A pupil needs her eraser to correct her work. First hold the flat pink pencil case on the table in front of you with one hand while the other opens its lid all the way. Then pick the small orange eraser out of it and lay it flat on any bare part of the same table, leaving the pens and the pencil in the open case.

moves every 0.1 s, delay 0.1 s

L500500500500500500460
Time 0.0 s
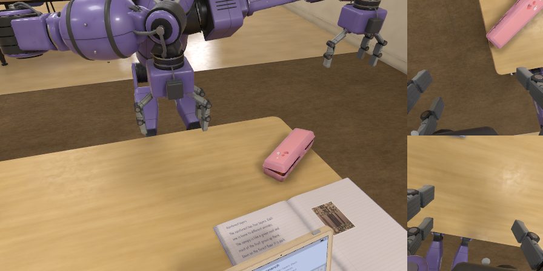C538 R483604395500600500404500473128e402555413 L611593461500600500404500473128e604555542

R505503501501502500500 L498505495499502500460
R512507502502505499500 L495513487498506501460
R522513503503509499500 L491523476496510501500
R530517504505512498500 L487532466494513502460
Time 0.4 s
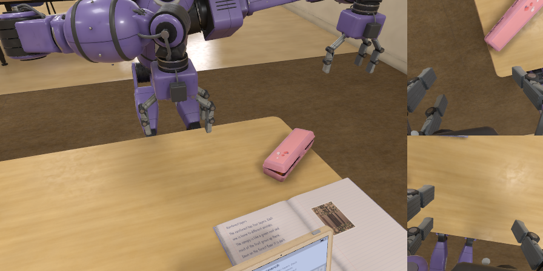C538 R488607396501600503402502480128e406556412 L608598455499600497402498481100e604554539

R535520505506514497500 L485537462493516502460
R500500500500500500466 L500500500500500500460
L507483517503493499460
L502488511500496500460
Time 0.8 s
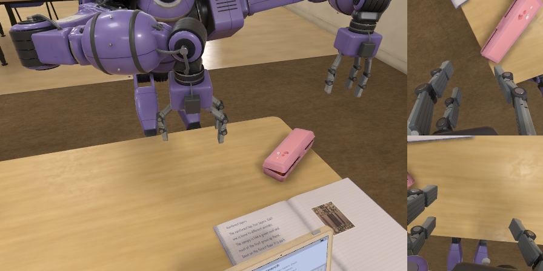C538 R492609396502600505401503485106e409558411 L607602451498600495401497487048e604553537

L500501500500499500468
hold
L500500500
hold
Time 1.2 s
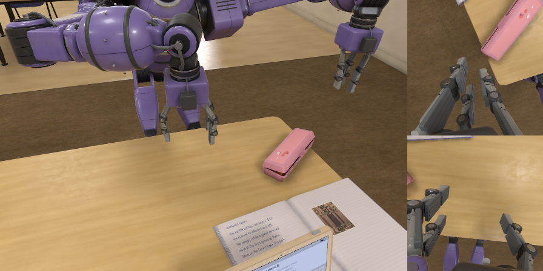C538 R492610396502600505401503485094e409558411 L607602451498600495401497486016e604553537

hold
Le501503500
hold
Le502507499
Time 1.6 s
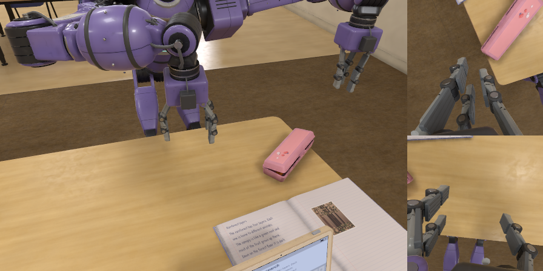C538 R492610397502600505401503485094e409558411 L607602451498600495401497486016e604554537

hold
Le502507499
hold
Le502508499
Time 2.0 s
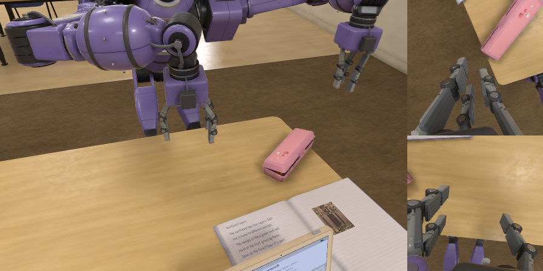C538 R492609397502600505401503485094e409558411 L607602451498600495401497486016e605557537

hold
Le502509499
Le503513496
Le503515496
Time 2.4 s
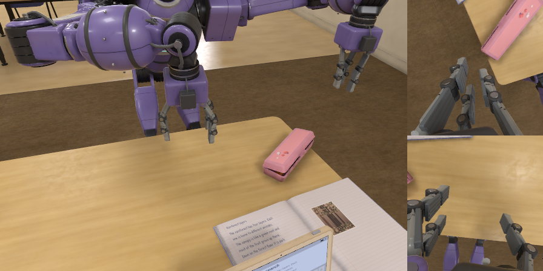C538 R492609397502600505401503485094e409558411 L607602451498600495401497486016e606561536

Le502512497
hold
hold
hold
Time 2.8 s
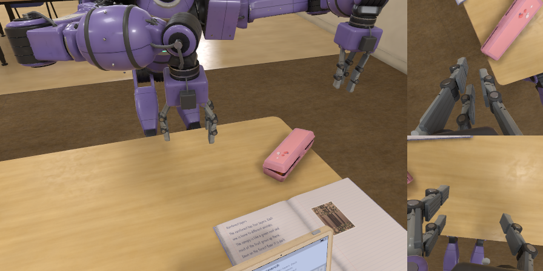C538 R492609397502600505401503485094e409558411 L607602451498600495401497486016e606564535

R507504501501503500500 L499504498498504501500
R516509502503506499500 L498510495496508501500
R525515504504510498500 L498516493494512502500
R530518504505513498500e521508497 L496520492492516503500
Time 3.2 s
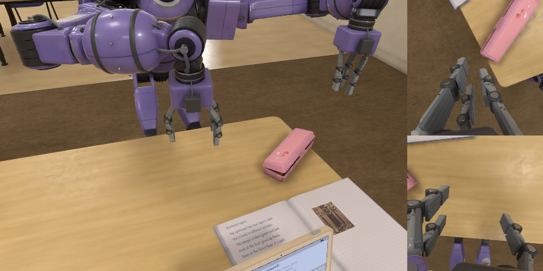C538 R498613398504600508400505494094e414561410 L606606449495599490400495497016e607569536

R533519505505513498500 L495521491491517503500e501531506
R534518505505513497500 L496522490490517503500e500531505
R534519505505514497500 L495522490491517503500e499529505
R534518505505514497500 L495521490491517503500e498527505
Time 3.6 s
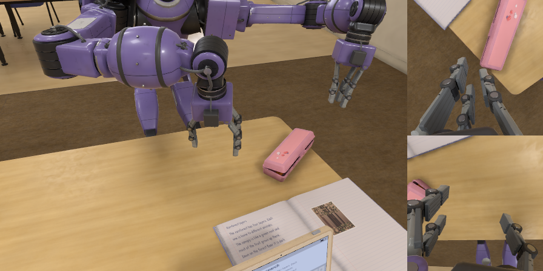C538 R513621400510598515401507515094e425565409 L604616445487597479403492524016e607581538

R534520506505514497500 L495521491491517503500e498524503
R534520505505514497500 L495522491491516503500
R533519505505513497500 L495522491491516503500
R533518505505513497500 L496521491491517503500
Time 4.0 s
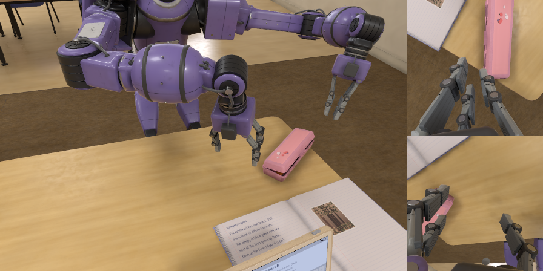C538 R528630402517596520407508536094e436572409 L602625441476593471413493549016e606592539

R534519505505514497500 L496521491491517503500
R534519504505514497500e523512505 L495521491490517503500
R533519504505514497500e523511505 L495521491491516503500
R531517505505513497500 L495519492492515503500
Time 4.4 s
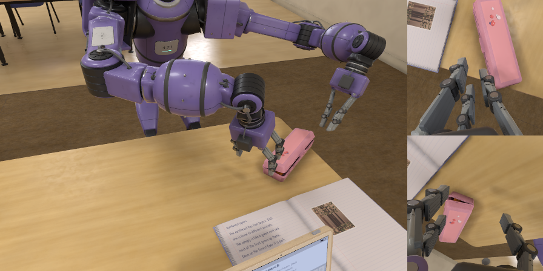C538 R543638404525594524417507555094e446578412 L600634437463587467429497570016e604601538

R522513504503509498500 L497514494494511502500
R513506501501505499500 L498508497496506501500
R505502500500502499500 L499503499
hold
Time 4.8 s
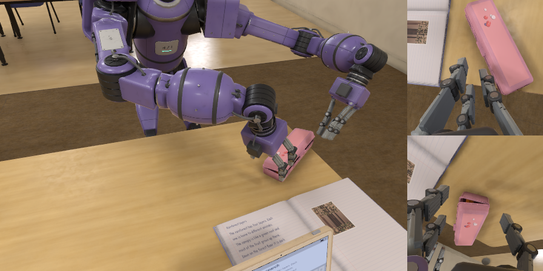C538 R550641405528593525423507563094e451581413 L599639435458584466437500578016e603605536

L500500500500500500500
hold
R500501501
R502509502 L499504500
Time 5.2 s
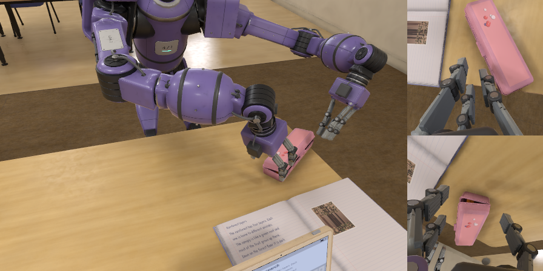C538 R549642405529593525423507563094e451581413 L599639436458584466437500578016e603605536

R505518504 L499509499
R507529506 L498514498
R508534507 L497517497
R507531508 L497518497
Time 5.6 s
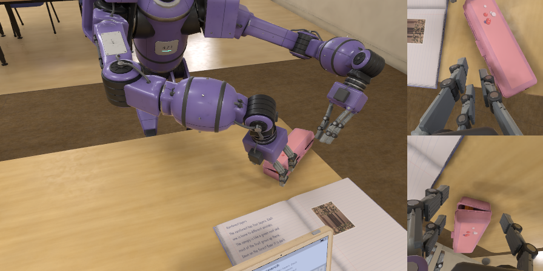C538 R552653408528593525422507563094e454588415 L598644435458584466437500578016e602608536

R506521505500500500478 L497519497
R503513503e504504503 L497518498
R501506501 L497517498
R501502501 L497511499
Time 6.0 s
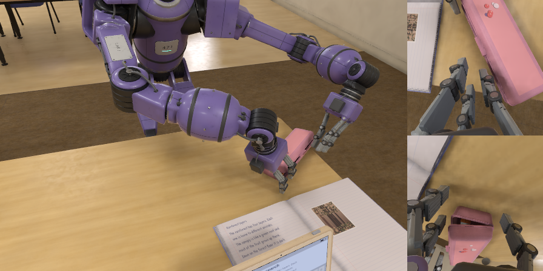C538 R554660409528593525422507563087e456591416 L596652434458584466437500578016e600612535

L499506499
hold
L500501500
hold
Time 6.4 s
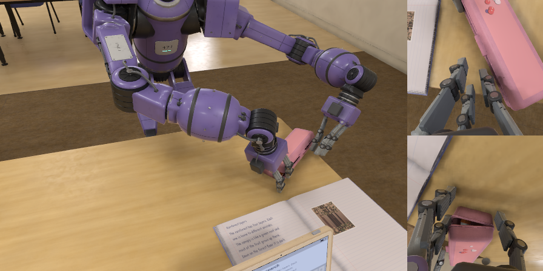C538 R554660409528593525422507563075e456591416 L596654434458584466437500578016e600613535

hold
R500500500 L497501498
L493502495
L489502492
L487501492
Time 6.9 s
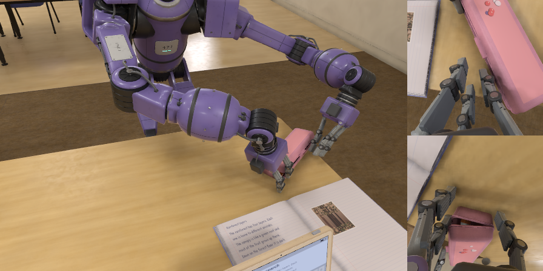C538 R554660409528593525422507563075e456591416 L594654432458584466437500578016e600613534

L489497495
L491491499
L491484504
L488480508
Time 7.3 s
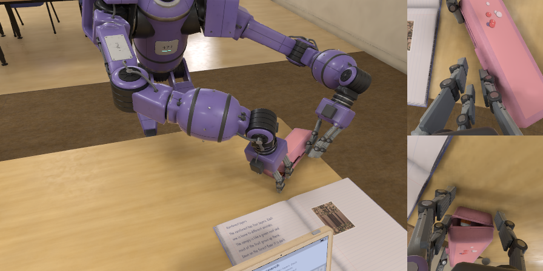C538 R554660409528593525422507563075e456591416 L590652431458584466437500578016e600613534

L485479511
L483480513
L480484516
L478488518
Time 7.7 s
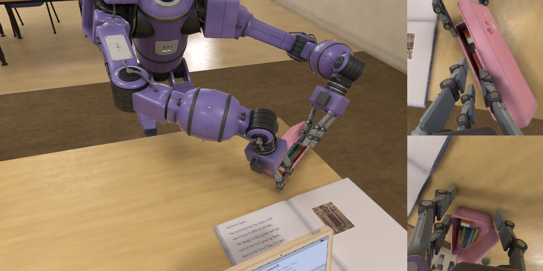C538 R554660409528593525422507563075e456591416 L583643436458584465437501578016e601610540

L477493519
L477498518
L479502516
L482505514
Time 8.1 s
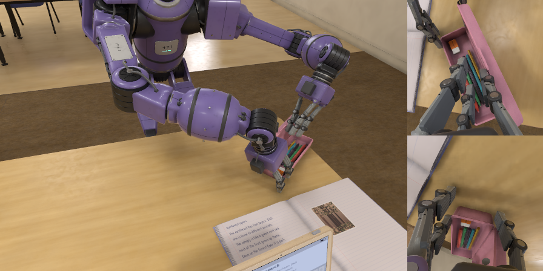C538 R554660409528593525422507563074e456591416 L573641444458584465437501578016e599611548

L487505511
L492505507
L496503503
L498501501
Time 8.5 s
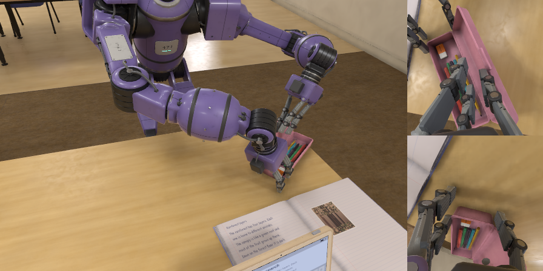C538 R554660409528593525422507563074e456591416 L568643448458584465437501578016e598612551

hold
hold
R500500500500500500518
hold
hold
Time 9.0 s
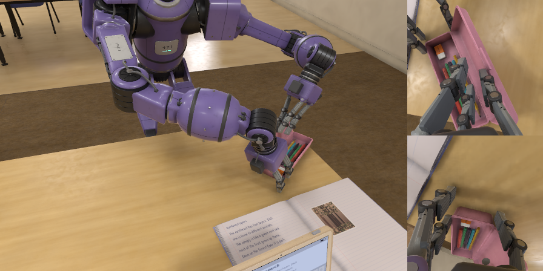C538 R554660409528593525422507562074e456591416 L568643448458584466437500578016e598612551

hold
hold
hold
R500499500 L501500500
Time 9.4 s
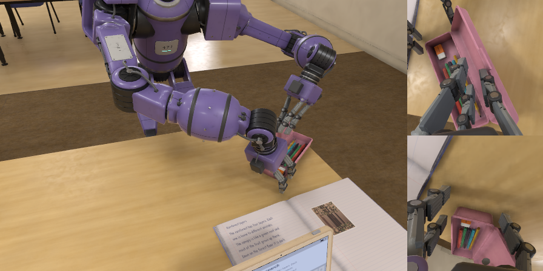C538 R554660409528593525422507562092e456591416 L568643448458584466437500578016e598612551

R498494498 L505498500500499500500
R496488495500500500460 L511495500
R494480492500500499460 L517492503500499500500
R493476491500500500460 L522490507
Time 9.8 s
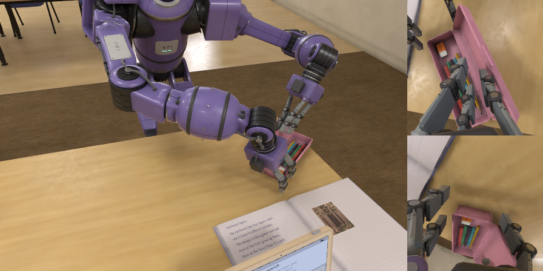C538 R553656408528593525422507562092e454588415 L571641448458584465437500577016e598611551

R495480494498502503500 L524488513
R500487499496503506500 L524488519500500500529
R504494503493505510460 L523489521
R506500505491507513460 L523489521
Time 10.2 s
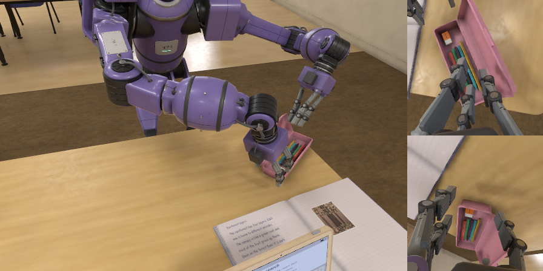C538 R551648406524595520424505565055e457582415 L581636455458584465436501577016e597610557

R508503507490507514464e532482512 L524488520
R508503507490507513500 L523489519
R508502508491506511500 L518491516
R509503510493504508500 L513494511
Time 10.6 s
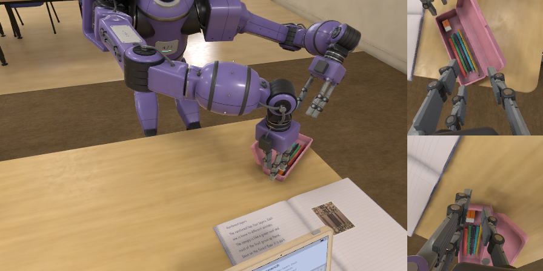C538 R555649409506600505431501572016e470576421 L591631463458583464436501577045e596608562

R510503511496502504500 L507497506
R509502511499501502500
R505501507
R502500503
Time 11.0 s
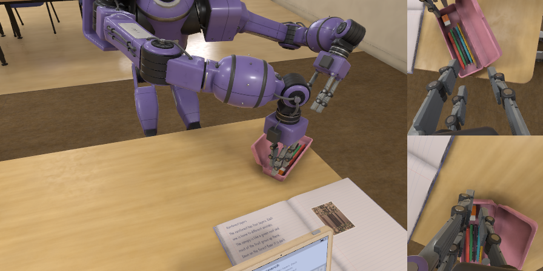C538 R558650414500600500433500574016e476576424 L594630466458584465436501577045e596608563

hold
hold
R501509500
R501517501
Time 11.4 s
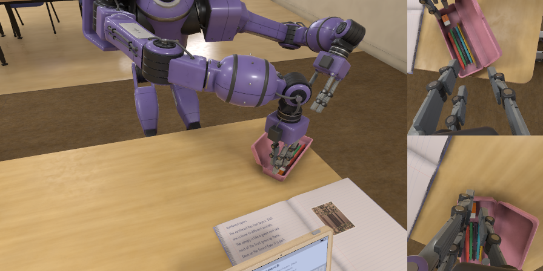C538 R559652414500600500433500574016e476577425 L594630465458584465436501577045e596608563

R501518501
R500513500
R500509500
R499507500
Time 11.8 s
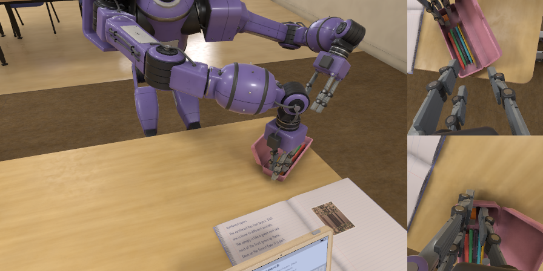C538 R559658414500600500433500574016e477581426 L594630465458584465436501577045e596608563

R497504502
R495503504
R494503504
R494502504
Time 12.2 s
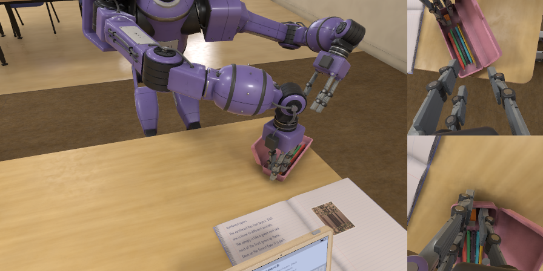C538 R558658415500600500433501574016e475581424 L594630465458584465436501577045e596608563

R497499502e499495499
R500495499501500501512
R502494498
R502496499500500500500
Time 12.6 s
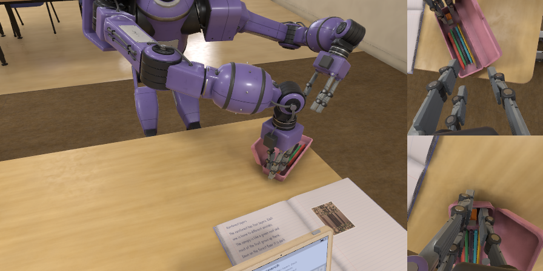C538 R557657415500600500433500574016e475579424 L594630465458584465436500577045e596608563

R502499499
hold
hold
hold
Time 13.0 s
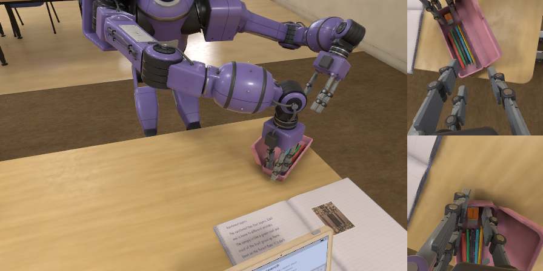C538 R558657415500600500433500574028e475579424 L594630465458584465436500577045e596608563

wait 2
R500505500
R501510500
R501510500
R500506499
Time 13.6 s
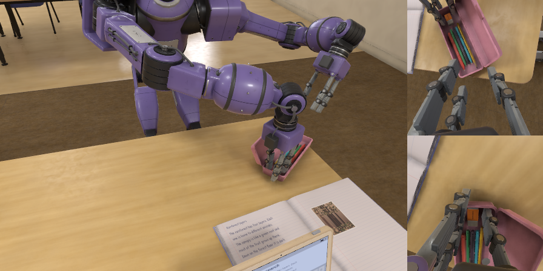C538 R558659415500600500433500574028e476581425 L594630465458584465436500577045e596608563

hold
hold
R500500500500500500486
hold
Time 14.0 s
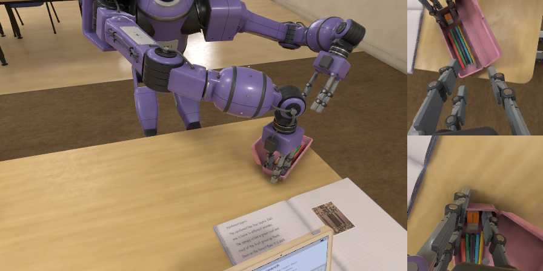C538 R558660415500600500433500574028e476582425 L594630465458584465436500577045e596608563

hold
hold
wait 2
R500499500500500500495
R500494500
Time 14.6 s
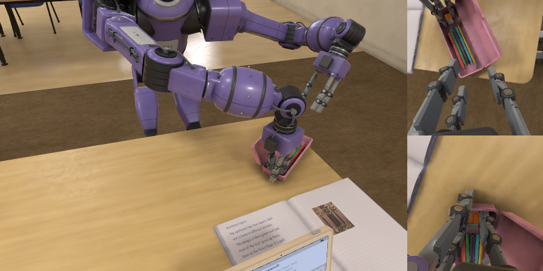C538 R558660415500600500433500574018e476582425 L594630465458584465436500577045e596608563

R500487500
R500478500
R500474500
R500482500
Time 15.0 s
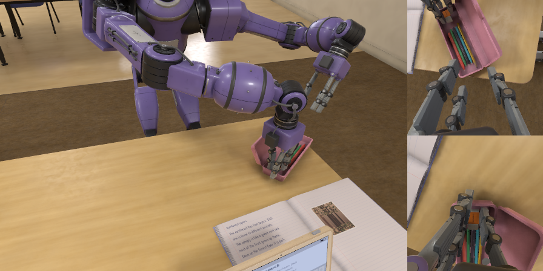C538 R558653415500600500433500574018e475577424 L594630465458584465436500577045e596608563

hold
R500500500
hold
R499500499
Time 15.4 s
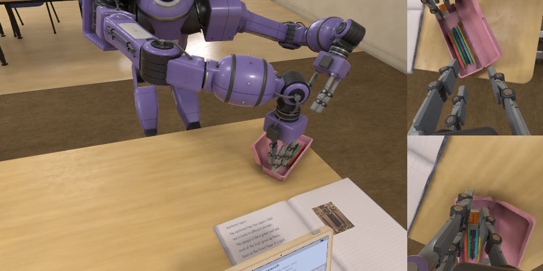C538 R558650415500600500433500574018e475576424 L594630465458584465436500577045e596608563

R492500495
R483501489e483496490
R473501482e474495485
R466501478e467497483
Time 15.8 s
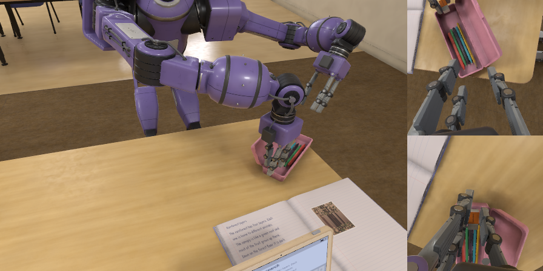C538 R551650410500600500433500574018e468575420 L594630465458584465436501577045e596608563

R466507479e468502485
R472514482e475506490
R479520486e483510494
R485521490e488510496
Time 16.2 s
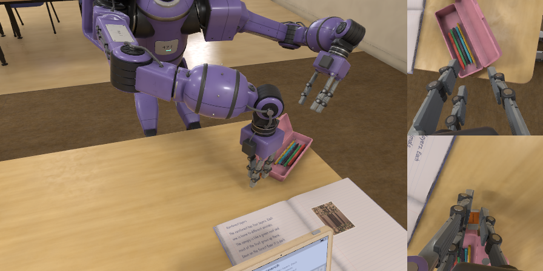C538 R539656402500600500433500574018e457577415 L594630465458584465436500577045e596608563

R491518495
R497512498
R500505499
hold
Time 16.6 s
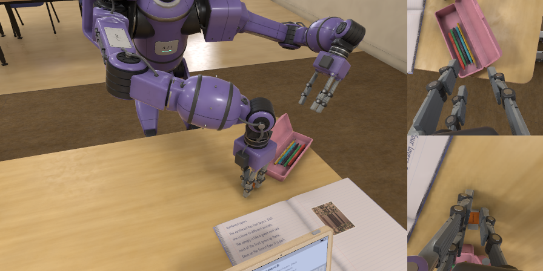C538 R536661401500600500433500574018e455580414 L594630465458584465436501577045e596608563

hold
R500500500500500500527
hold
hold
hold
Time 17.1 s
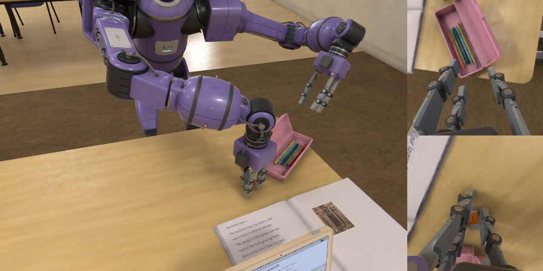C538 R536661401500600500433500574019e455580414 L594630465458584465436500577045e596608563

hold
hold
R500499500
R500494500
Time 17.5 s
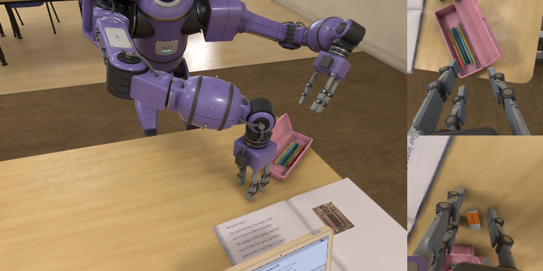C538 R536661401500600500433500574045e455580414 L594630465458584465436500577045e596608563

R500486500
R500473500
R500460500
R500452500e497472498
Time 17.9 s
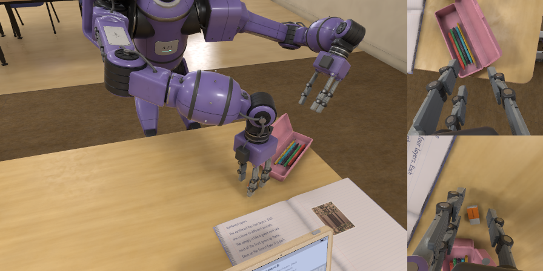C538 R536653401500600500433500574045e454575413 L594630465458584465436500577045e596608563

R500451500e498469500
R500462500e499477501
R500476500e500487501
R500490500e500497500
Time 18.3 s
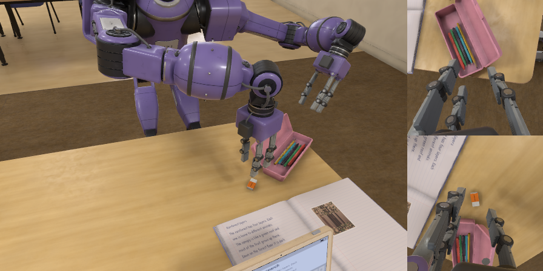C538 R536634401500600500433500574045e453565413 L594630466458584465436501577045e596608563

hold
hold
R500500500
hold
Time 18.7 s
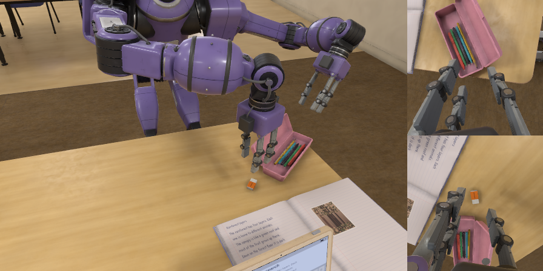C538 R536633401500600500433500574045e453565413 L594630465458584465436500577045e596608563

hold
hold
hold
hold
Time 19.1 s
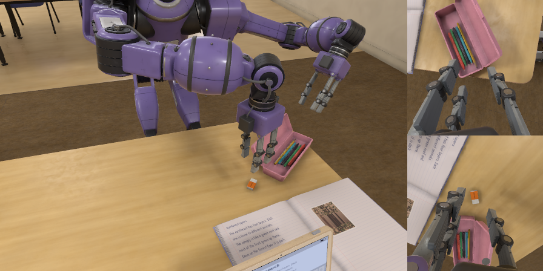C538 R536633401500600500433500574045e453565413 L594630465458584465436500577045e596608563

hold
hold
hold
hold
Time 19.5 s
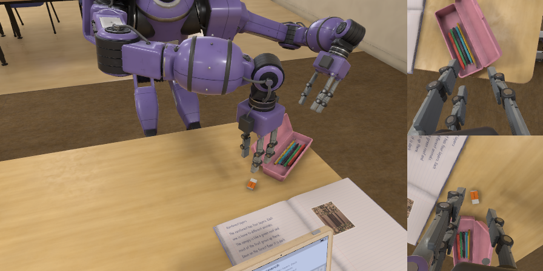C538 R536633401500600500433500574045e453565413 L594630465458584465436500577045e596608563

done
